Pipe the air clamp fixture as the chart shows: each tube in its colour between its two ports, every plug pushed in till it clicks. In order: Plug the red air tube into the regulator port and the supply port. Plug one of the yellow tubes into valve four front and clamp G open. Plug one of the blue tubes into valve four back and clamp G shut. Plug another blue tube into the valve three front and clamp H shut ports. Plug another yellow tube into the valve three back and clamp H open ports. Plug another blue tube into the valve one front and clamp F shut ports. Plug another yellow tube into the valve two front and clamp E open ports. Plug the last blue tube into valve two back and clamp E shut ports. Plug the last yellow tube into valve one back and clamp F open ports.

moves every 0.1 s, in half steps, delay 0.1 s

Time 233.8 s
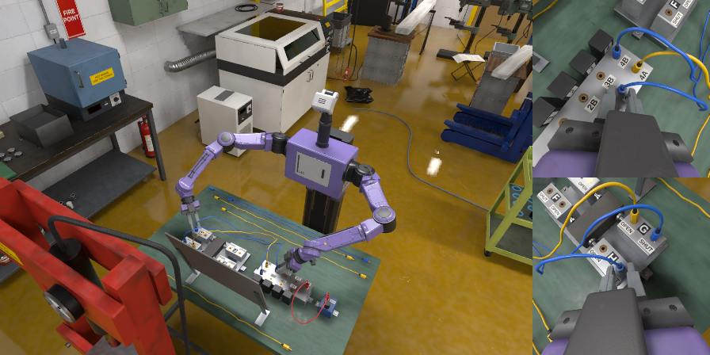C540 R418830544527577443410500457023e452763639 L523835486437578505508500600023e634767503

R489434544522492519500 L576454499491506472500
R494430536529490525500 L585466499488508464500
R501430531533488527500 L591478498487510461500
R512434532535488528500 L594488500488510459500e526470510
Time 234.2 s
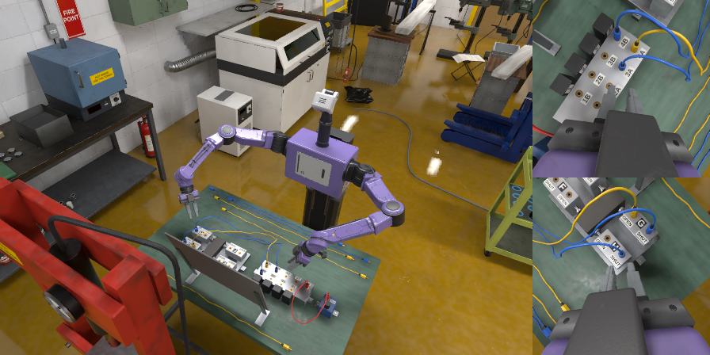C540 R416818552519587454412494453023e452755644 L536826485451587502512504599023e641759504

R524442539535488528500 L598492500487510458500e526478510
R539458549535488528500e511464529 L599494503487510458500
R547474556533488527503 L599496503487510458503
R553490561533488527500 L598498502488510456500
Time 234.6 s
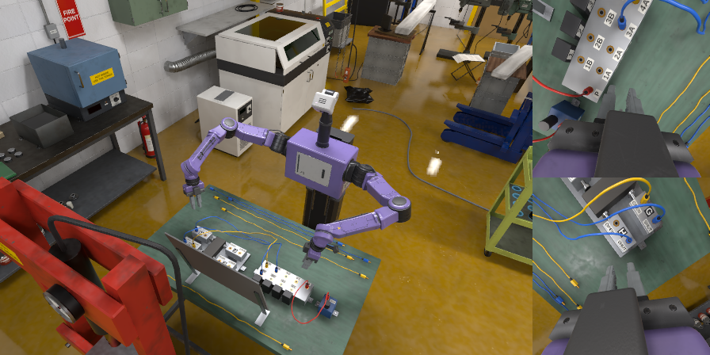C540 R421808559505596474417490445025e454746648 L554825486474597497520508598023e647754507

R553500561535488528500 L598498502488508456500
R555508561535488528500 L598498500488508456500
R555512561535488528500 L600498501487508458500
R555516561533488527500e508486514 L600498501487510458500
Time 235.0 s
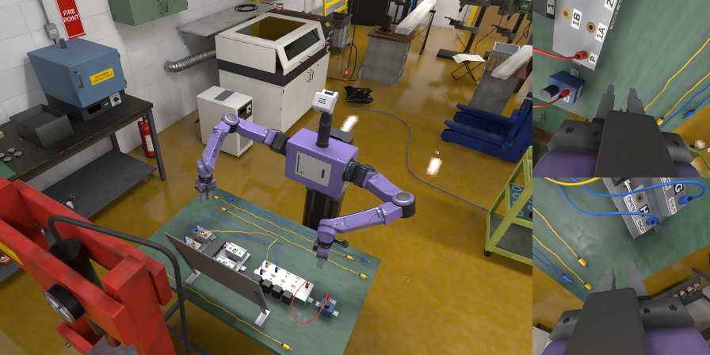C540 R430808570489599493424487437026e456742654 L572824486500599490528510596026e651750509

R554520560535488528500e507484504 L599498503487510458500
R550526558535488528500e507482495 L598498502487510458500e520496509
R548530557535488528500e507474483 L598500502487510458500e519498511
R546538553534488526500e508472470 L598504500488508456500e518500508
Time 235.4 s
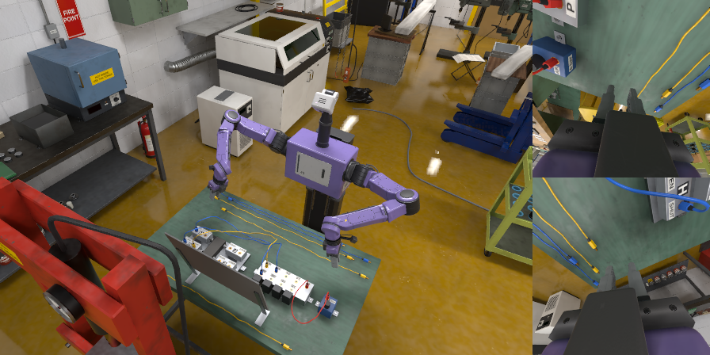C540 R440812581471595512431488428026e458739656 L590824486523595481536510593026e656748511

R542544548534490526500e506472453 L597506499488508456500
R534554542533490527500 L594512500487508458500
R527562533533488527500 L591520501487510458500
R516568525533488527500 L587530500487510458500
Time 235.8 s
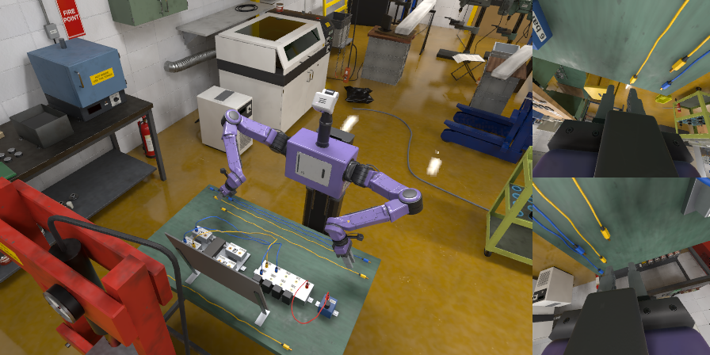C540 R447820590453584528438492422026e459734649 L607825487545585472543507590026e660749513

R509570517531488526500e511506382 L578540500487510458500
R501566510529490525500e511522385 L563548498487508461500
R499560506525490521500 L546552500489508466500
R496556503517492514500 L528552499493506476500
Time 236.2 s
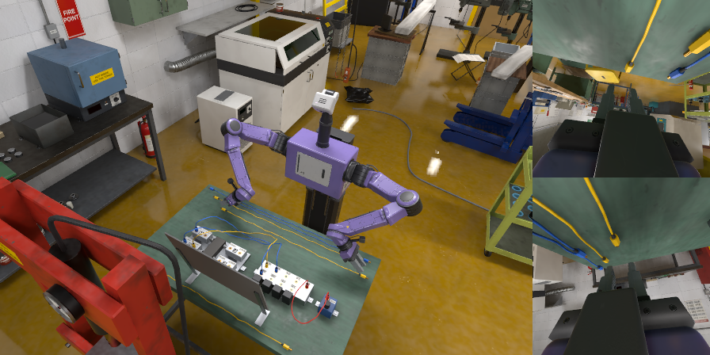C540 R448833593438568539445498417026e461734628 L621833486562569462550502587026e658750512

R499550502510496508500 L515550502494504485500e465520481
R502534501 L508534502
hold
L500502500500500500500
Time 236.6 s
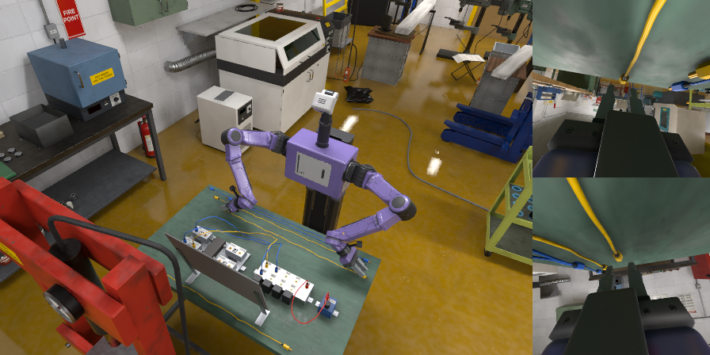C540 R448841593433562542447501415026e463740616 L623841486567561459552500586026e651753508

R500500500500500500500
hold
hold
R499512502500498500500 L502514501
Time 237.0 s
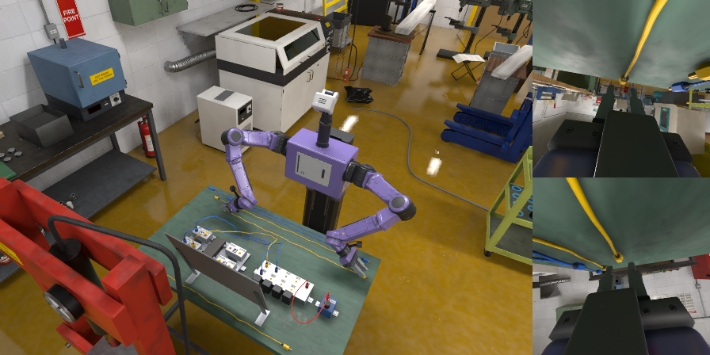C540 R448841593433562542447501415026e463740616 L623841486568561459552500586026e650753508

R500522504499496502500 L503526502502500501500
R502528505 L503530502
R502524501 L500524500
R500516500 L500516500
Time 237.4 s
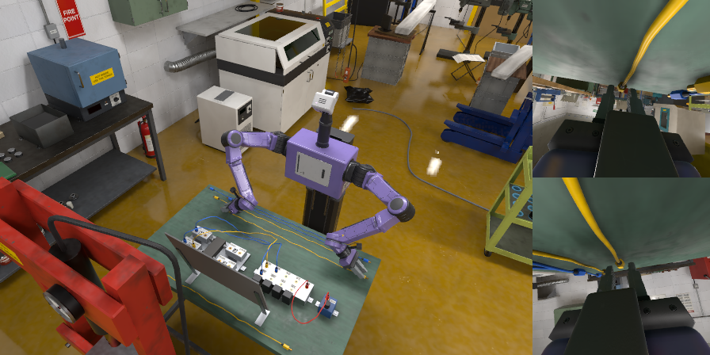C540 R448845594432561541448500414026e463742614 L624845487567562459552500586026e649755507

hold
hold
hold
R500500500500500500474 L500502500500500500475
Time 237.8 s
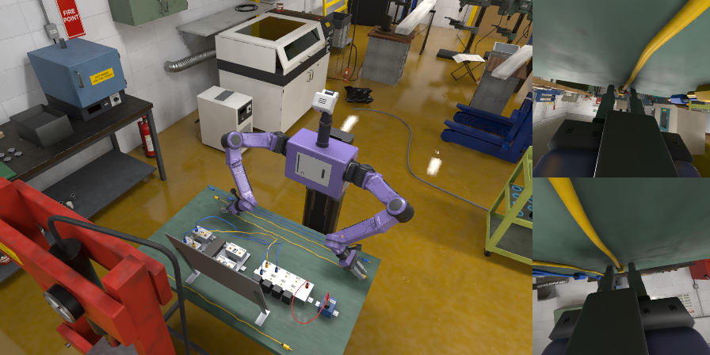C540 R448846594432561541449500414026e463744613 L624846487567562459552500586025e648756507

hold
hold
hold
hold
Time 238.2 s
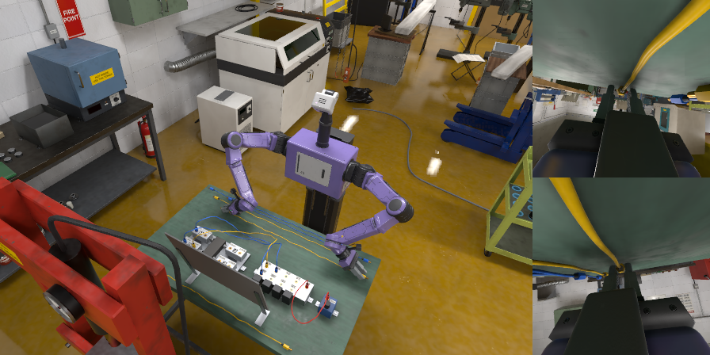C540 R448846594432561541449500414015e463744613 L624846486568561459552500586026e648756507

hold
hold
hold
R498478492496502495500e493488526 L483478497502500508500
R495456484489504491500e489474549 L465452497505496516500
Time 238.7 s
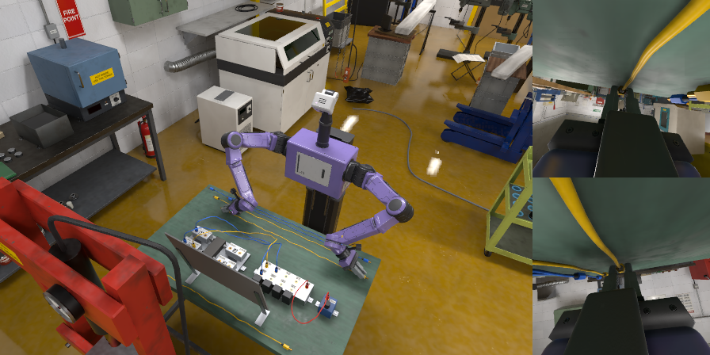C540 R448846594432561541449500414015e463744613 L624846487568561459552500586015e648756507

R495436476481508485500e485460576 L445426497507492524500
R495428476472512480500e485464592 L436414499508490532500
R494424474468514475500 L430410498509488537500
R491422470466514474500 L428412494510488540500e532478520
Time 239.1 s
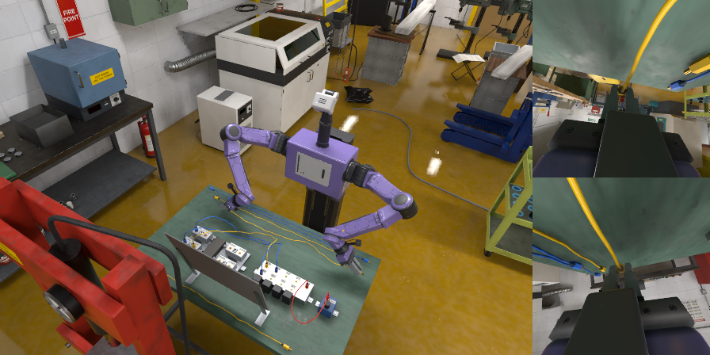C540 R447837590440571536445495417015e460738625 L615835486560572464548504587015e653750509

R493422467467514473500 L420416492510488540500e517480514
R491422463468516475500 L414420491510488540500e502480508
R490424460468516475500 L405426490510488540500e487476502
R488426456466516474500 L397434491512488541500e479478497
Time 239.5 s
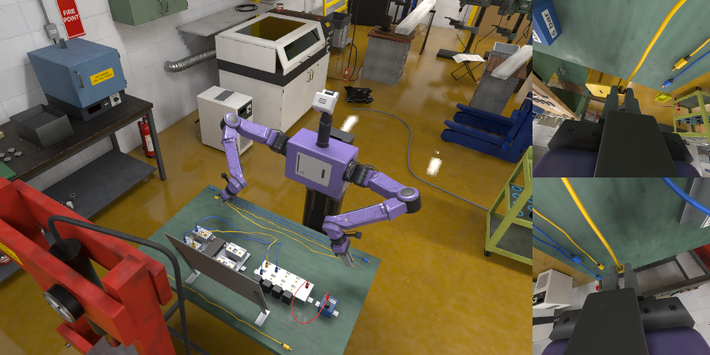C540 R446822584456586524436488424015e459735644 L601819485542587473540510591015e657746512

R484430450466514474500 L393444491512488541500e469478494
R483432445466514474500 L387452490512488541500e465488489
R479438438466514474500 L383462488509488542500
R477444430466516474500 L379470487509488542500
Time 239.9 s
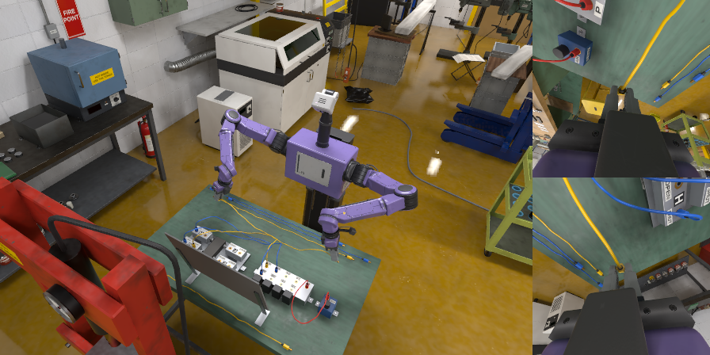C540 R444809575473596508427485434015e458736652 L581808483520596482530512595015e651742511

R472458423466516474500 L377480486509488542500
R470470419466516474500 L373488486509488542500
R467484415464514473500 L373496486509490542500
R466496413464514473500 L373500486509490542500e448524482
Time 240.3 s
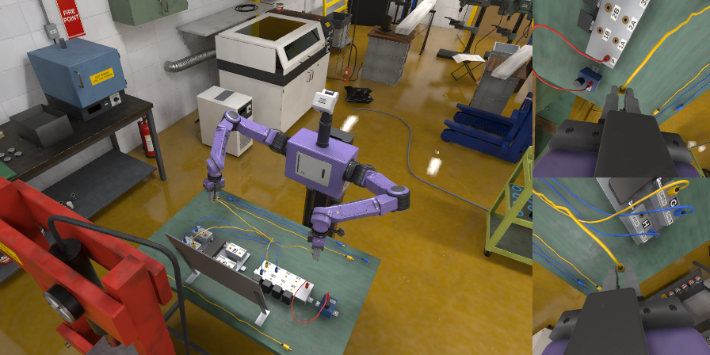C540 R439800562489599490418485445015e458737650 L559803481496599488519512597015e641741509

R466508413464514473500 L373504486509488542500
R468520414464516475500e485538464 L373508486511488543500
R471538424464516475500 L376518484509488542500
R479556440465516476500 L384532486508488543500
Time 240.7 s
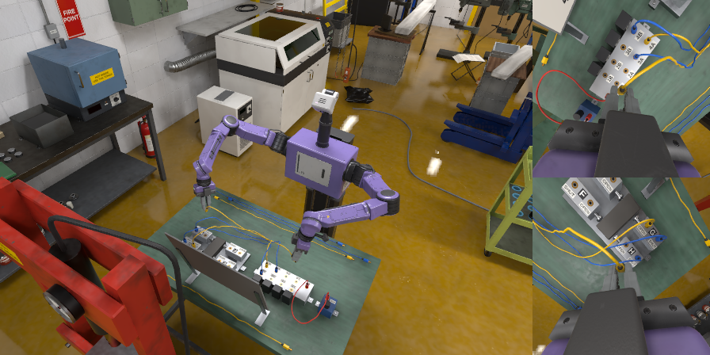C540 R433800546504595469411489455015e456741642 L535803478472596493509509599015e631745506

R488572459466516474500 L405558490508486543500
R498580478466514474500 L432582494509488542500
R502580492470512479500 L463596496509490537500e517576489
R504576497478510486500 L485596498508490532500
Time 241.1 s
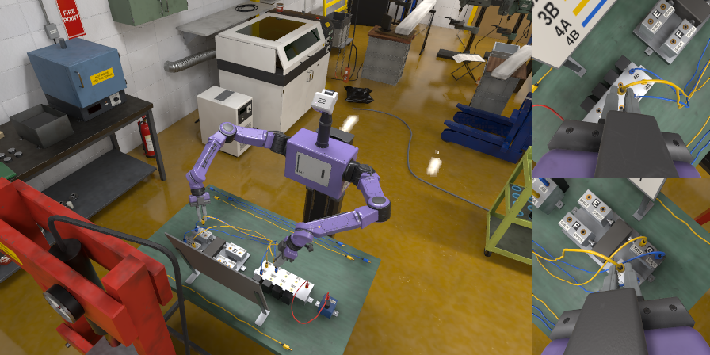C540 R430812537515585449406496466015e453750641 L517812476449586496499505600015e624754504

R503566499489506491500 L497588501504494521500
R504556500 L502574501
R502536501498500499500 L503550502
hold
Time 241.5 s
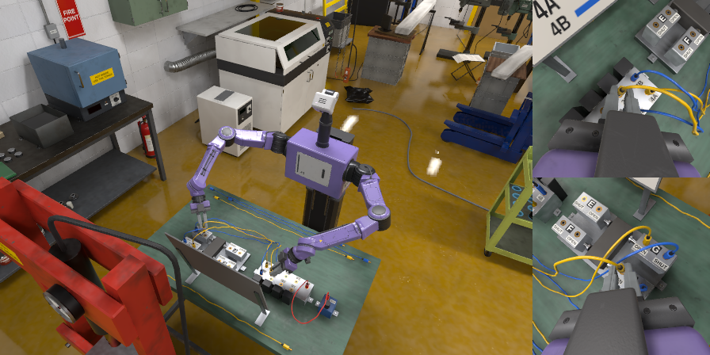C540 R431824536518578440404500470015e452757643 L515827475437577496495501600015e627764503

hold
hold
hold
hold
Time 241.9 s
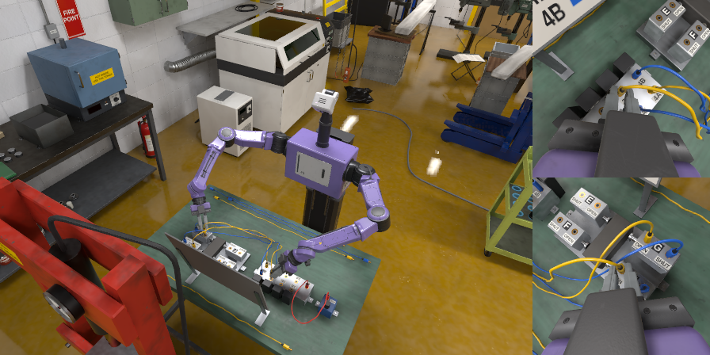C540 R431826536518578440405499470015e452758643 L515830476437577496495501600015e627765503

hold
hold
L500500500
hold
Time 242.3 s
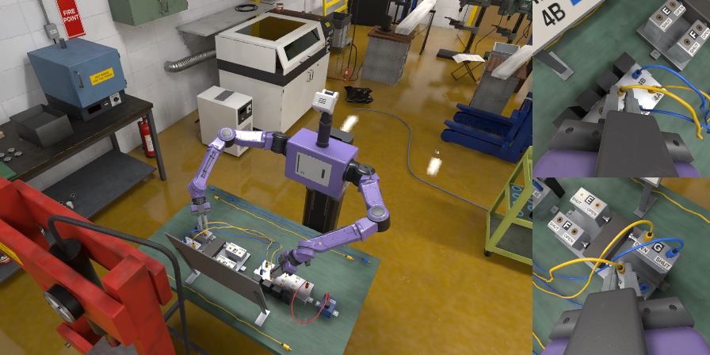C540 R431826536518578440405499470015e452758643 L515830476437578496495501600015e627765503

hold
hold
hold
R502506501 L499504502
R502512501501500498500 L499510502
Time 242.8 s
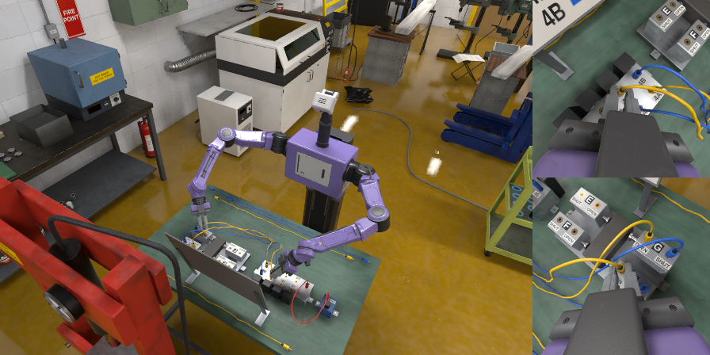C540 R431826536518578440405500470015e452758643 L515830476437577496495501600015e627765503

R502520501 L499520502501500498500
R500524500 L500524500
L500518500
R500510500
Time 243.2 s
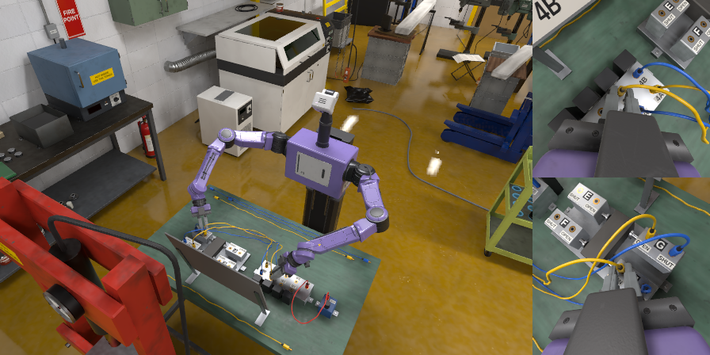C540 R431829536519578440404500470015e452759642 L515833476437578496495501600015e626766503

hold
hold
hold
R500512500503500499500 L500514500
R500520500 L498522499502500497500
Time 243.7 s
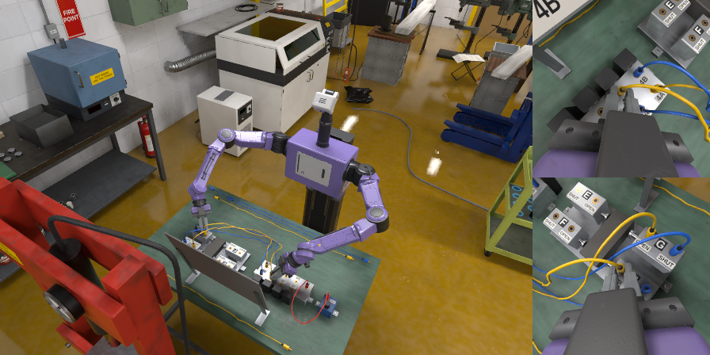C540 R431830536519578440404500471015e452759642 L515834476437578496495501600015e626767503

R501528498504500500500 L498528499
R501530498 L498528499
R500530500 L498530499502500497500
R500532500 L498534499
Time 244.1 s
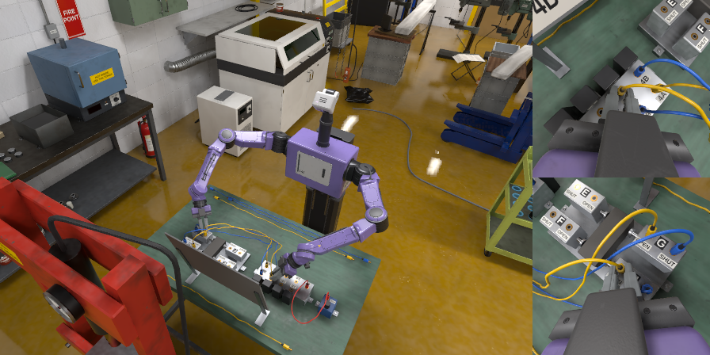C540 R431831536518578439404499471015e452760641 L515835476437577496494501600015e625767503

R498532499
hold
R500524500505498498500
hold
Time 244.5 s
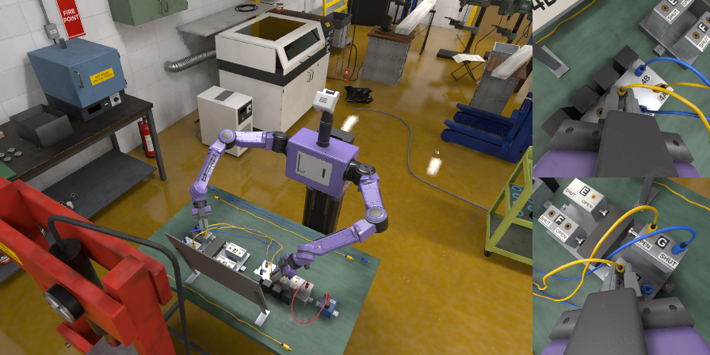C540 R431832536518577439404499471015e452761641 L515836476436577496494500600015e625768503

hold
R499518497 L498518499502500497500
R499510497503498499500 L498512499501500498500
R499506497500498500500 L498508499e506504501
R499504497499498502510e499508506 L497504501500500500510
R499502497500500500508e500506504 L497504501500500500508
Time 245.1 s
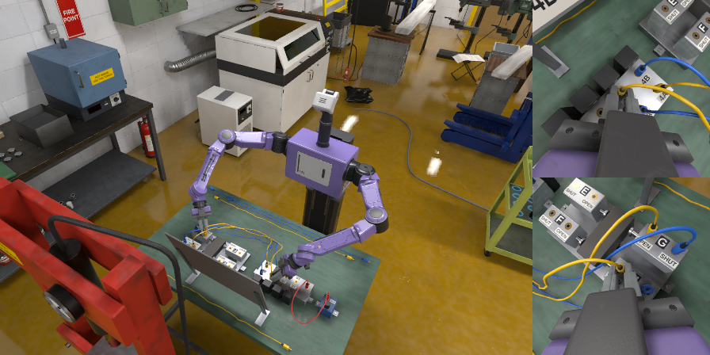C540 R431832536518577439404500471015e452761641 L515836476436577496494500600015e625768503

R499502497500500500500 L497502498
hold
R498498503 L501498498
R494478519 L519476499499502497500
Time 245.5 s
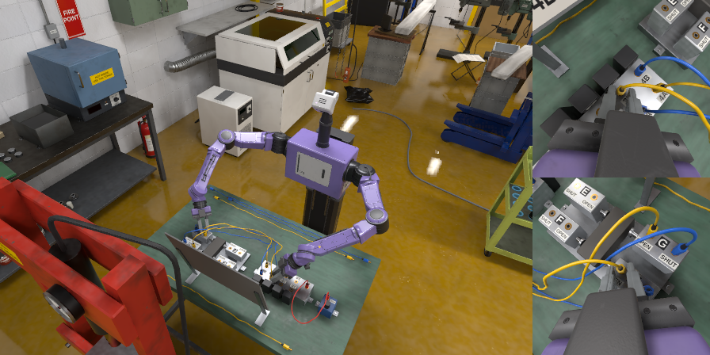C540 R431833536518577439405499470023e452761642 L515837476436577496494500600022e626769503

R489454535503498502500 L538452501498502495500
R489432549513494510500 L552430509495504484500
R490422554524488518500 L556420515493508471500
R491420552530486524500 L554416519492510461500
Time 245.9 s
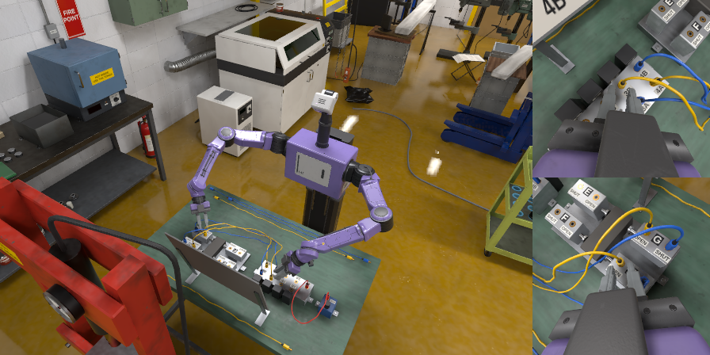C540 R429826541518579441405498469023e452758647 L520830476439579496495502600023e631764503

R490424554534486526500 L553422525491512458500e504436509
R491440566536484527500 L563440535492512457500e506444510
R490456584536484527500 L578458546492512457500e518450512
R489478597536484527500 L590480552490510456500e523458513
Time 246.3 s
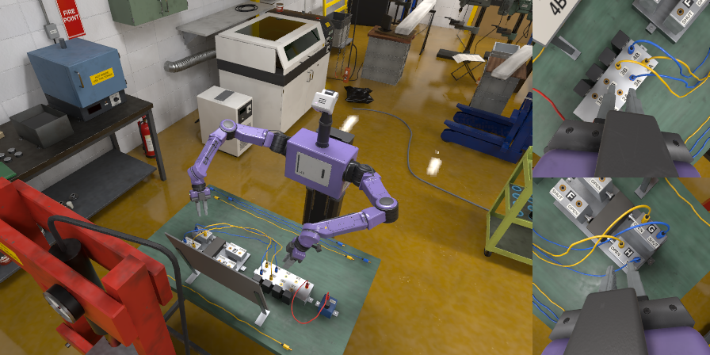C540 R428812551509591459409491460023e454750651 L530816481459591495503507600023e633752504

R488496603536484527503 L594492557489510457503e523464513
R485510604536484527500 L594506557491512458500
R485520604536484527500 L592514556492512457500
R485524604536486527500e507530550 L593518554492512457500
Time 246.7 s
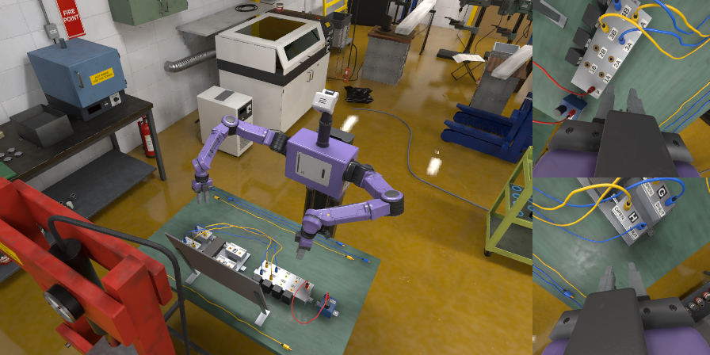C540 R426810569496598479416485448026e455749660 L547813491484598490513512599026e638745507

R486526602536486527500 L593520554490510456500
R485528601536486527500 L593522554490510456500
R487530601536484527500 L592524556490512456500e493478508
R487532601537484528500 L590526557492512457500
